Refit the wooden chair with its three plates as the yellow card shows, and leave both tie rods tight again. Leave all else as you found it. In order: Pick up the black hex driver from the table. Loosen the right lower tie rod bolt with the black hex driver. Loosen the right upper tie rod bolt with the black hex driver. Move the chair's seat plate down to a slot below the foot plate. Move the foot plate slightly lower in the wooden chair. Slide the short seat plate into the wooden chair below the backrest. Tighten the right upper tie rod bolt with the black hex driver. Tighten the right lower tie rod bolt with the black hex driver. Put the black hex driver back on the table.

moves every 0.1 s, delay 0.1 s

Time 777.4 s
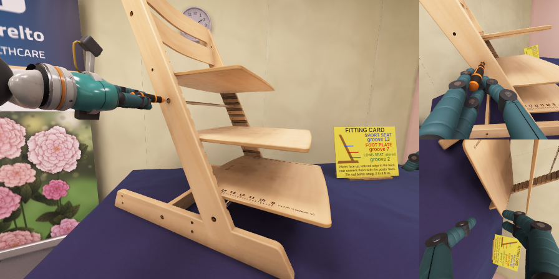C509 R596531323474550583484413547046t500468645i512531647m488531646e639464216 L465492345546504588586520454000t500492648i512465658m488490656e412542246 E500509

L502500505501500501500
L502500505499500498500t500468474
L502499504497501495500
L502499504498501497500t500467473
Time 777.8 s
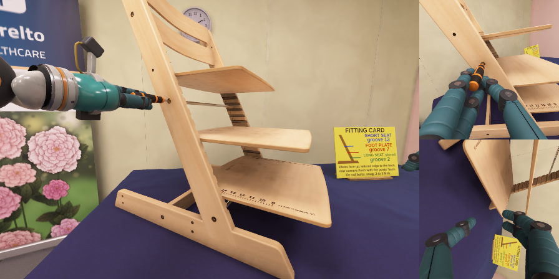C509 R596531323474550583484413547046t500468645i512531647m488531646e639464216 L466492346546503589587520454000t500492648i512465658m488490656e412542247 E500509

L502500504500501500500t500470476
L502500504500501501500
Lt500468474
hold
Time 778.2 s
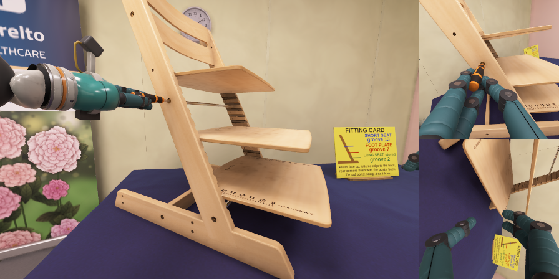C509 R596531323474550583484413547046t500468645i512531647m488531646e639464216 L466492346547504588586520454000t500492648i512465658m488490656e412542247 E500509

hold
L501501504501500499500t500470476
L501502503502500498500
L502503504502501499500t500468474
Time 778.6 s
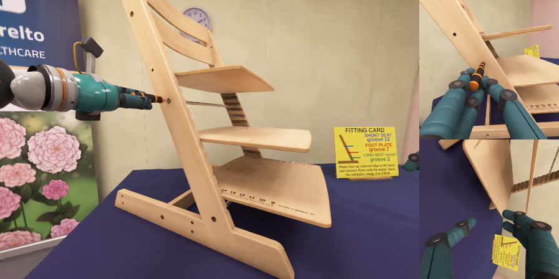C509 R596531323474550583484413547046t500468645i512531647m488531646e639464216 L465492346546502589587520455000t500492648i512465658m488490656e412542246 E500509

L502503506502501501500
L502501506499502499500
L502499505495502496500t500470476
L503500505497500499500t500468474e500497506
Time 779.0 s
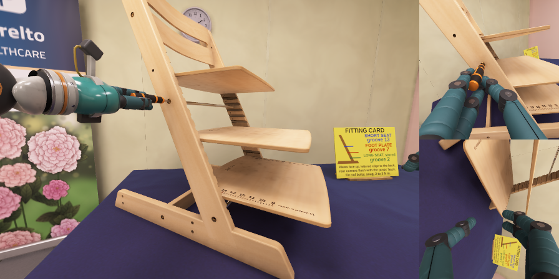C509 R596531323474550583484413547046t500468645i512531647m488531646e639464217 L466492346547501588586520454000t500492648i512465658m488490656e412543246 E500509

L504501505501498502500e500498504
L503501505501500501500e500499502
L502501505499502498500t500470476e500499501
Lt500468474e500499501
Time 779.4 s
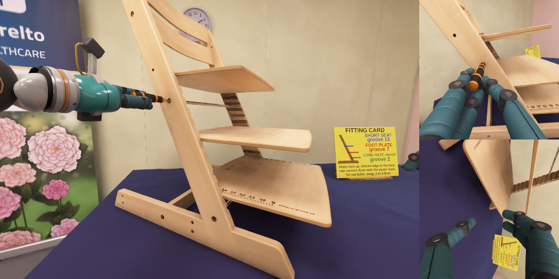C509 R596531323474550583484413547046t500468645i512531647m488531646e639464217 L466492346546502589587521455000t500492648i512465658m488490656e412542246 E500509

L502501505
hold
Lt500470476
Lt500468474
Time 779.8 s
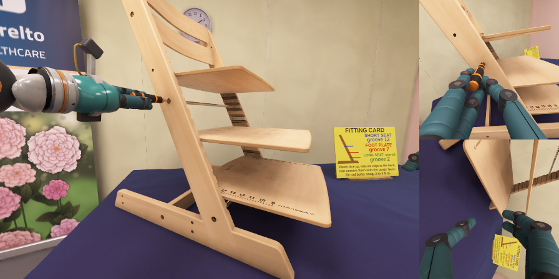C509 R596531323474550583484413547046t500468645i512531647m488531646e639464217 L466492346546501589587521454000t500492648i512465658m488490656e412542246 E500509

L502502506501501501500
L502503506502501504500
L502503506502501506500t500470476
L502503506502501505500t500468474
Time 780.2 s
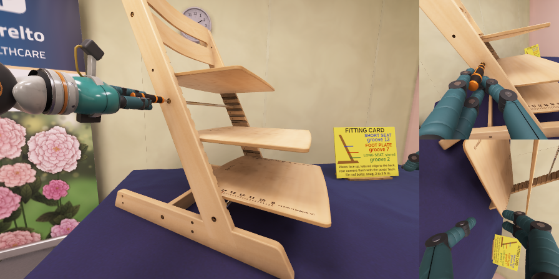C509 R596531323474550583484413547046t500468645i512531647m488531646e639464217 L466492346546501589585525455000t500492648i512465658m488490656e411542246 E500509

hold
L503502506499500499500
Lt500470476
hold
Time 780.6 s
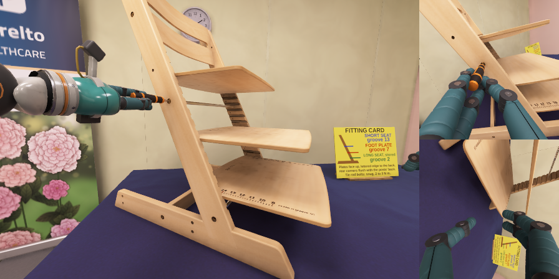C509 R596531323474550583484413547046t500468645i512531647m488531646e639464217 L466492346546501589585527456000t500492648i512465658m488490656e410542246 E500509

L502502506499501500500t500468474
hold
Lt500470476
Lt500468474m500499500
L502501504
L501500502t500470476
Lm500496501
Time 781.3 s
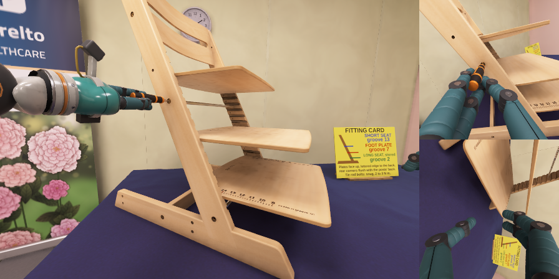C509 R596531323474550583484413547046t500468645i512531647m488531646e639464217 L465492346546501589585527455000t500492648i512465658m488490656e410542246 E500509

Lt500469474m500495501
Lt500468474
Lt500470476m500497500
Lt500468474m500498500
Lm500497501
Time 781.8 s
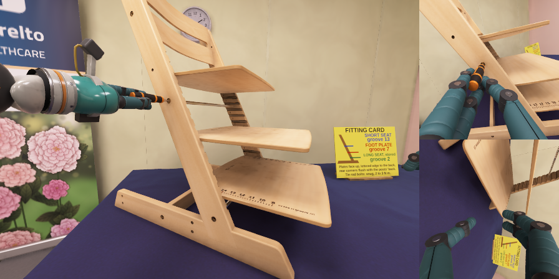C509 R596531323474550583484413547046t500468645i512531647m488531646e639464216 L465492346546501589585527455000t500492648i512465658m488490656e410542246 E500509

Lt500475483i500540493m500485501
Lt500501499i500489499m500486502
Lt500523505i500490498
Lt500518501i500490498m500487501
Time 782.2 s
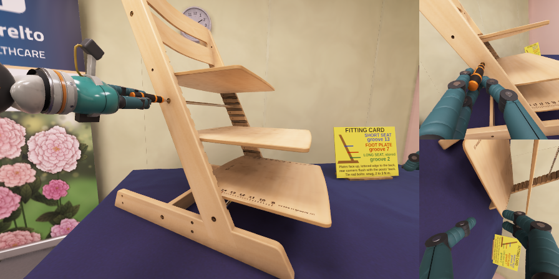C509 R596531323474550583484413547046t500468645i512531647m488531646e639464216 L465492346547501588585527455005t500493647i512461657m488480657e410542246 E500509

Lt500517501i500490498m500488500
Lt500511499i500490497m500488500
Lt500501497i500490497m500488499
Lt500496496i500490496m500489499
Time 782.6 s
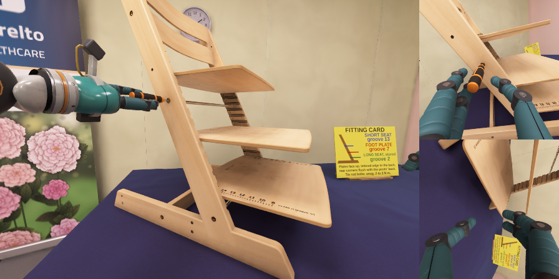C509 R596531323474550583484413547046t500468645i512531647m488531646e639464216 L466492346547501588585527455038t500513649i512451655m488466658e410541246 E500509

Lt500492495i500490496m500489499
Lt500495496i500490495m500489498
Lt500497498i500495496m500490497
Li500500498m500490497
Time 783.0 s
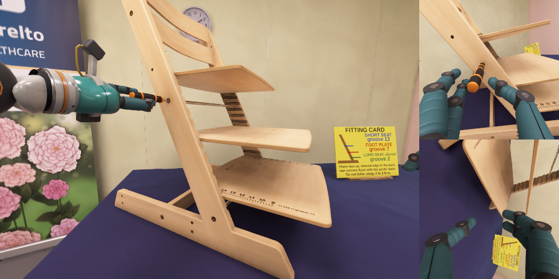C509 R596531323474550583484413547046t500468645i512531647m488531646e639464216 L466492346547501588585527455042t500506644i512440650m488455656e410541246 E500509

Li500504499m500490497
L500499500i500507499m500490496
L502496499501499500500i500507499m500490496
L504493499501498499500i500507499m500490495
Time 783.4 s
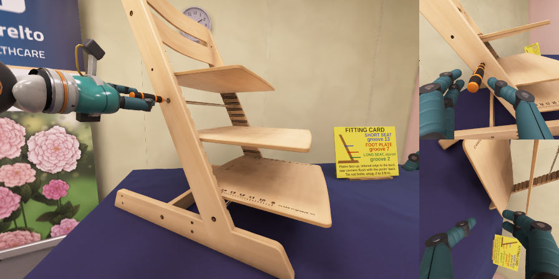C509 R596531323474550583484413547046t500468645i512531647m488531646e639464216 L466492346547501588585527455044t500506644i512445648m488444653e410541246 E500509

L504495499i500506498m500494496
Lm500498497
Lm500503498
Li500501500m500506499
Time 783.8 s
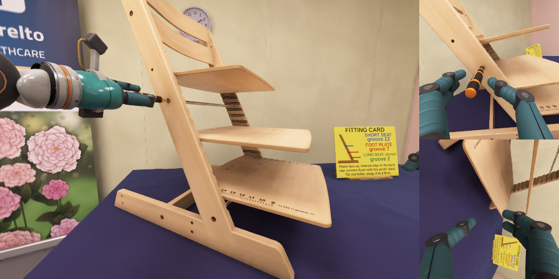C509 R596531323474550583484413547046t500468645i512531647m488531646e639464216 L467490346545500589586527456044t500506644i512452647m488438648e412542247 E500509

Lm500507499
Lm500508499
Lm500506499
L500501501
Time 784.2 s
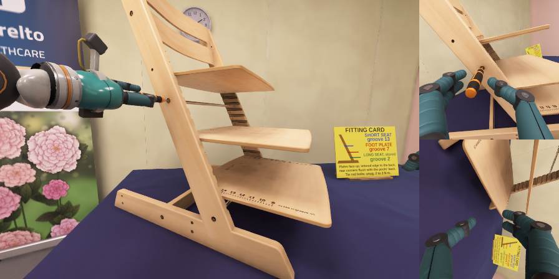C509 R596531323474550583484413547046t500468645i512531647m488531646e639464216 L467490346545500589586527456039t500506644i512452647m488447647e412542247 E500509

hold
hold
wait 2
Lt500480499i500522508m500523509
Lt500462492i500536509m500538509
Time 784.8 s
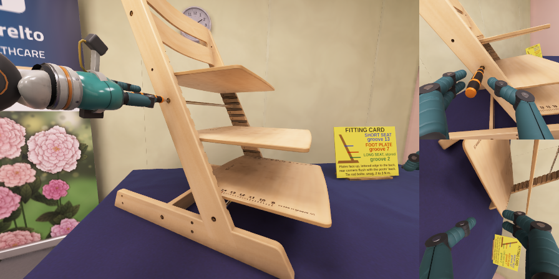C509 R596531323474550583484413547046t500468645i512531647m488531646e639464216 L467490346545500589586527456038t500506644i512453647m488449647e412542247 E500509

Lt500459487
Lt500469486m500525502
Lt500469481i500519499m500527499
Lt500464475i500521498m500530498
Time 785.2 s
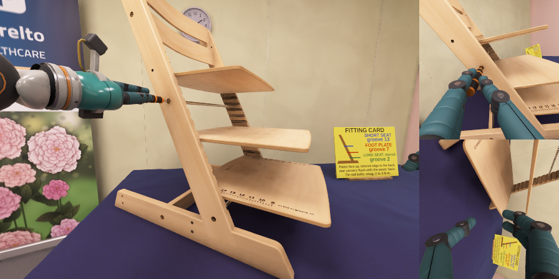C509 R596531323474550583484413547046t500468645i512531647m488531646e639464217 L467490345545500589586527456008t500489649i512469658m488461657e412542247 E500509

Lt500462473i500523498m500533498
Lt500462472i500526497m500538497
Lt500460469i500529497m500542496
L499501505i500530496m500546495
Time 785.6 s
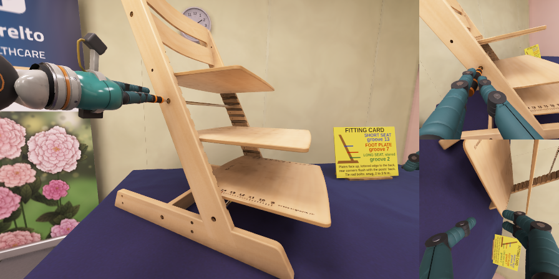C509 R596531323474550583484413547046t500468645i512531647m488531646e639464216 L467490345546500589585527455008t500487648i512468658m488458657e412542247 E500509

L500501504t500458467i500532495m500549494
L501501504t500458466i500543491m500552492
Lt500456464i500545490m500555490
Lt500457465i500547488m500558489
Lt500456463i500549487m500559488
Lt500456464i500551486m500561486
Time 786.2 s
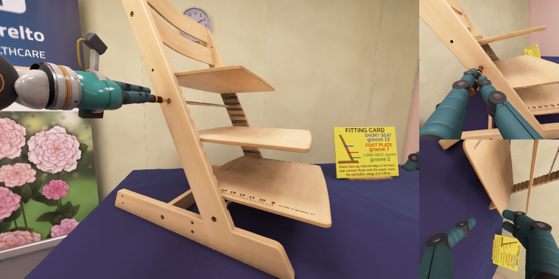C509 R596531323474550583484413547046t500468645i512531647m488531646e639464216 L467490345546500589585527455005t500488648i512470658m488460657e412542247 E500509

L501500504498499499500t500455461i500552484
L502498503496499495500i500554483m500562485
L503497503496498493500t500453458i500555482
Lt500453459i500556480m500562484
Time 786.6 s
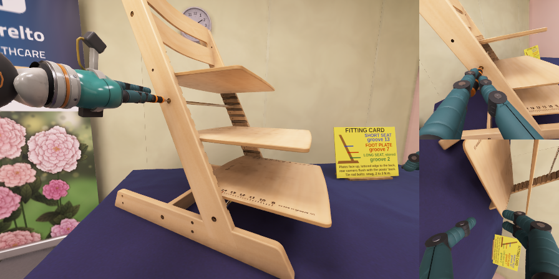C509 R596531323474550583484413547046t500468645i512531647m488531646e639464216 L467490345546501589586523455005t500489648i512473658m488461657e413542247 E500509

L502499503499499499500t500453458i500543483
L502499503i500510497m500564483
Lt500452455i500500501
L502499503498499497500t500453457i500498501m500566482
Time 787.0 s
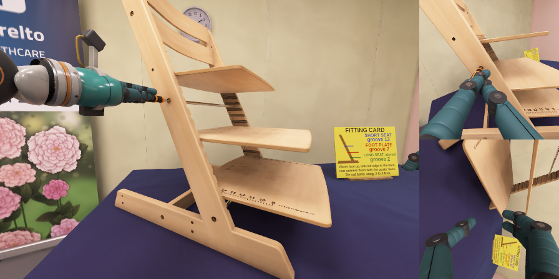C509 R596531323474550583484413547046t500468645i512531647m488531646e639464216 L467490345546501589587519455000t500488648i512494655m488461657e415543247 E500509

L501500503496499492500t500453453i500499500m500566481
L501500503495499491500t500454455i500501500m500566482
Lt500453452i500505499m500567481
Li500506499m500567482
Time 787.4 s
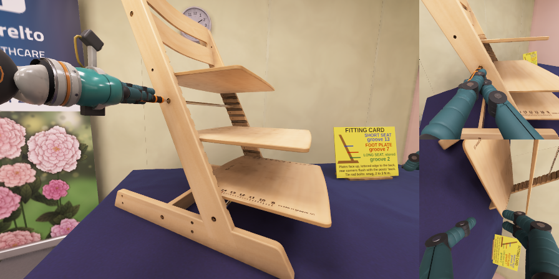C509 R596531323474550583484413547046t500468645i512531647m488531646e639464216 L467489345546501589588511454000t500487648i512487657m488459657e417543247 E500509

Lt500453450i500505499m500568481
Lt500454451i500504499m500567482
L501501503500499500500t500454449m500568481
L501502503503499504500t500454450i500505499m500567482
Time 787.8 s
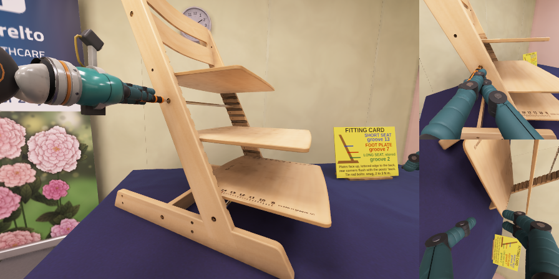C509 R596531323474550583484413547046t500468645i512531647m488531646e639464216 L468489345546501589588510454000t500487647i512487657m488459657e417543247 E500509

L501503503504500507500t500454449i500506499m500568481
L501503503504500508500t500454448m500567482
L501503503504499506500t500454447i500505499m500568481
L501502503502499503500i500504499m500567482
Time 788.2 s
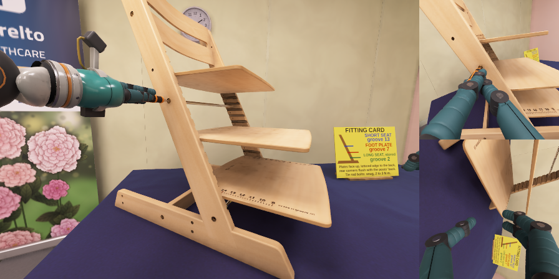C509 R596531323474550583484413547046t500468645i512531647m488531646e639464216 L468490345546501589587520455000t500486647i512487657m488459657e415543247 E500509

Lt500455447m500568481
Lm500567482
Li500505499m500568481
L501501503501500503500m500567482
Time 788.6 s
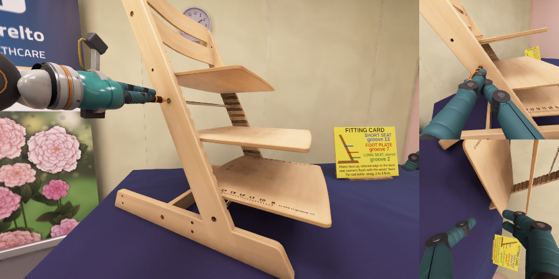C509 R596531323474550583484413547046t500468645i512531647m488531646e639464216 L468490345546500589587523456000t500487647i512487657m488459657e414543247 E500509

L501503503503500506500t500455449i500501500m500568481
L501503503504499509500t500455448i500505499m500567482
L501504503505499510500t500456450i500504499m500568481
L501503503504500508500t500455449i500503499m500567482
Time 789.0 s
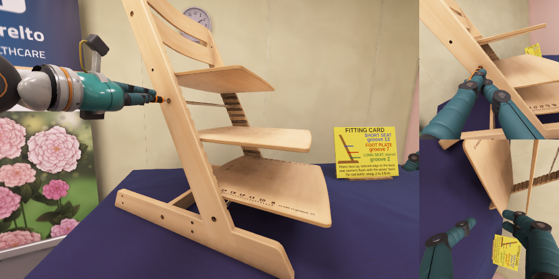C509 R596531323474550583484413547046t500468645i512531647m488531646e639464216 L468491345546500589585531457000t500487647i512487657m488460657e412542246 E500509

L501502503502500505500t500456452i500501500m500568481
Lt500456451m500567482
Lt500457453m500568481
Lt500456452m500567482
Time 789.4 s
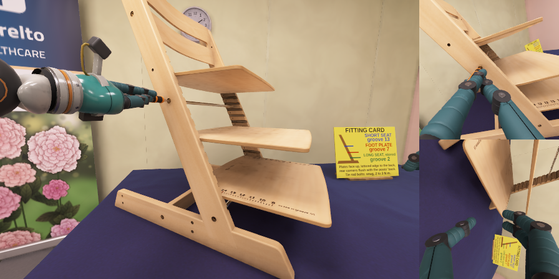C509 R596531323474550583484413547046t500468645i512531647m488531646e639464216 L468491345546499589583537457000t500486647i512487657m488459657e410542246 E500509

L501501503501499504500t500458455i500503499m500568481
L501502504504499508500t500457454i500504499m500567482
L501503504505500510500t500458456i500503499m500568481
L500503504505500510500t500458455i500501499m500567482
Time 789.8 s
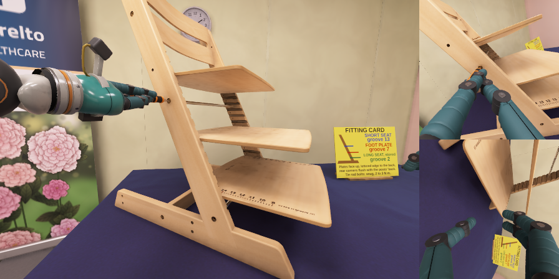C509 R596531323474550583484413547046t500468645i512531647m488531646e639464216 L468492345546499589581542459000t500486647i512488656m488460657e409541246 E500509

L501501504505500508500t500459458m500567481
Lt500459457
Lt500461459m500567481
L502499503501500501500t500460458i500501500
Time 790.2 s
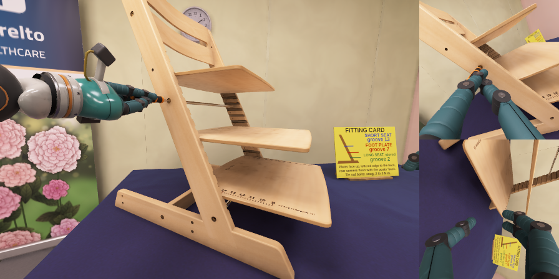C509 R596531323474550583484413547046t500468645i512531647m488531646e639464216 L467493345546499589576552461000t500486647i512490656m488460657e406540245 E500509

Lt500461461
Lt500462462
L501499503t500461460
L500498504t500463463
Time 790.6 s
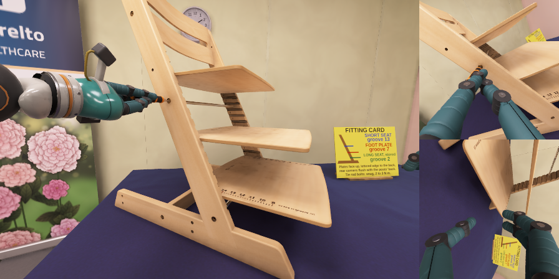C509 R596531323474550583484413547046t500468645i512531647m488531646e639464216 L467493345545499589576552461000t500486647i512489656m488461657e407540245 E500509

L500497504t500463464i500502499
Lt500462462i500502499
Lt500464466i500502499
Lt500465467
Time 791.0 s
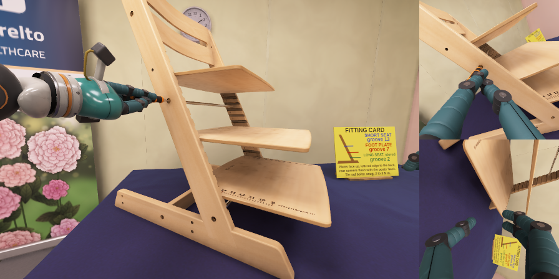C509 R596531323474550583484413547046t500468645i512531647m488531646e639464216 L467493345546500589576552461000t500487647i512491655m488461657e406540246 E500509

Lt500466468
L500499504502501502500t500464465
L500500504504501506500t500467470i500501500
L500500504505501509500t500465468e487491502
